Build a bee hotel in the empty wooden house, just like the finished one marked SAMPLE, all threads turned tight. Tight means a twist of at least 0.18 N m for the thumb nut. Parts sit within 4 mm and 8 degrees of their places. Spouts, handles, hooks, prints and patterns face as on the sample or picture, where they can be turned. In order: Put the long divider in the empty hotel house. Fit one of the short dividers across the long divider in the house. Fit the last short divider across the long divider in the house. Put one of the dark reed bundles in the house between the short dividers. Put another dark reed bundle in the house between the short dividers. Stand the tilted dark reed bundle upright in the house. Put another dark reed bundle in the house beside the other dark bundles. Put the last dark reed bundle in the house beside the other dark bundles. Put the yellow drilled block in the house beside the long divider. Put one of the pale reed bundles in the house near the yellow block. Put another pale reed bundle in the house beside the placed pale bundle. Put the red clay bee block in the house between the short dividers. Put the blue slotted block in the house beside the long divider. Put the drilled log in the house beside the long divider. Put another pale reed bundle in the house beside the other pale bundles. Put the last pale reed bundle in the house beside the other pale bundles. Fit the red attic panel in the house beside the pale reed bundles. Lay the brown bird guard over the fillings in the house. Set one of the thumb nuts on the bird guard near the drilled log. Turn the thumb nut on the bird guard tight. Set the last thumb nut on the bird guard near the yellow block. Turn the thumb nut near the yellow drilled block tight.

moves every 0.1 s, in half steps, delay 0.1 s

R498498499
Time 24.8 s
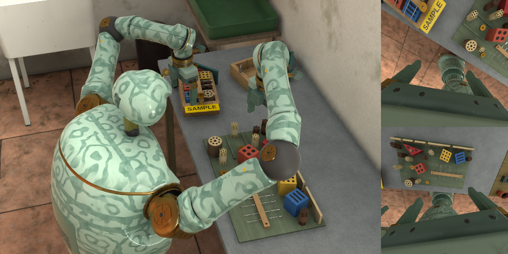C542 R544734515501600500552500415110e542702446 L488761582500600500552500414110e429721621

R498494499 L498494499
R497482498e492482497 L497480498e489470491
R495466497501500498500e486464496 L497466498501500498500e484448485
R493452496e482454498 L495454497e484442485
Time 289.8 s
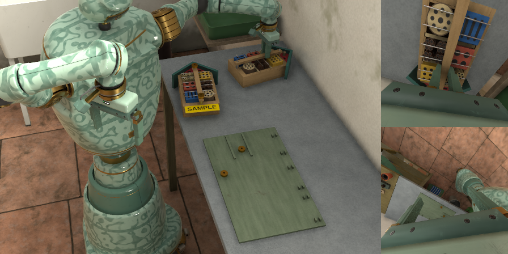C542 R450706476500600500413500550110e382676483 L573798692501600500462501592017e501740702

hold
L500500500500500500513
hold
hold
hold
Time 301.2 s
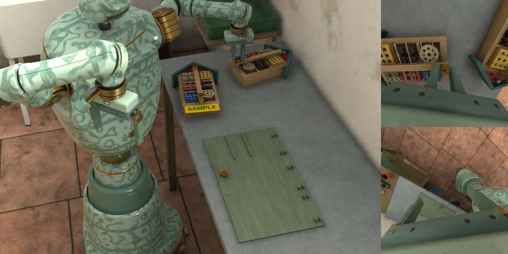C542 R450706476500600500413500550110e382676483 L543793679501600500401501487024e475746706

L500500500500596500500e501534488
L500500500500596500500
L500500500500596500500e501510496
L500500500500592500500
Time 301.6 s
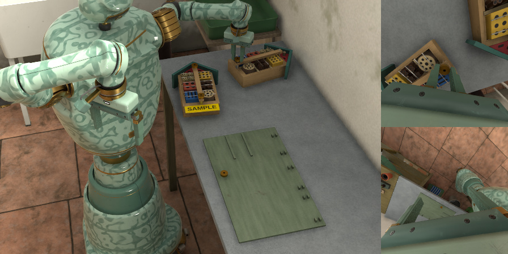C542 R450706476500600500413500550110e382676483 L543793679501600500414501552024e475752704

L500500500500570500500e501492503
L500500500500546500500
L500500500500534500500
L500500500500532500500
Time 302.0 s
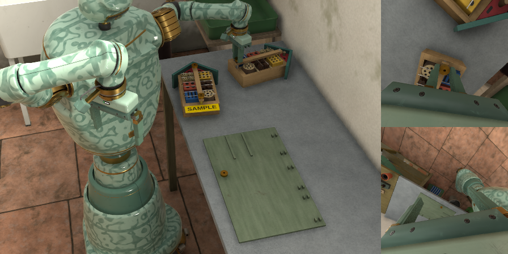C542 R449706476500600500413500550110e382676483 L543794679501600500453500588024e475751704

L500500500500532500500
L500500500500536500500e500500500
L500500500500560500500
L500500500500584500500e500500500
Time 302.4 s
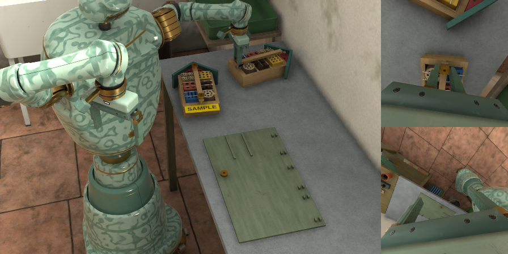C542 R449706476500600500413500550110e382676483 L543794679501600500478500597024e475752704

L500500500500594500500e502496501
L500500500500596500500
L500500500500598500500
L500500500500590500500
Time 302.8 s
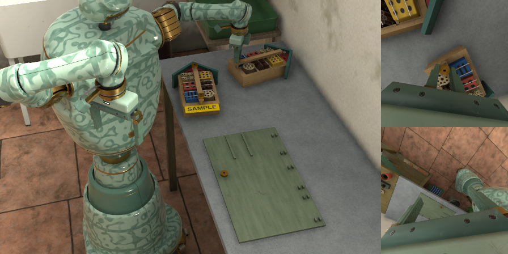C542 R450706476500600500413500550110e382676483 L543794679501600500544500590024e475752704

L500500500500556500500
hold
hold
L500500500500500500500
